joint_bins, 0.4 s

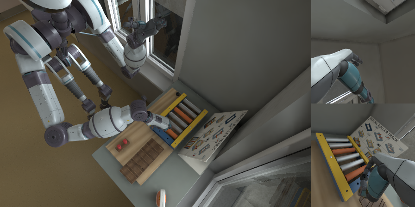R joints 82 27 -53 96 43 -77 27, 812 -11 905, -1 0 -100, 90 44 -1, 9, tips 24 37 133, 27 78 135, 9 55 79. L joints 54 5 -5 139 11 -24 114, 586 126 1449, 19 -66 73, -78 -55 -30, 119, tips 21 14 152, 30 -130 154, 6 -130 154. Torso joints 435. Base. Camera 1028 -362 1937, -29 39 -87, 78 62 2

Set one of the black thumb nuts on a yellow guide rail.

152 93 121 57 163 155 54 0 128 128 128 128 128 128 128 128 128 128 128 128 128 128 128 128 255 128 128 128 128 128 128 128 128 128 128 128 128 128
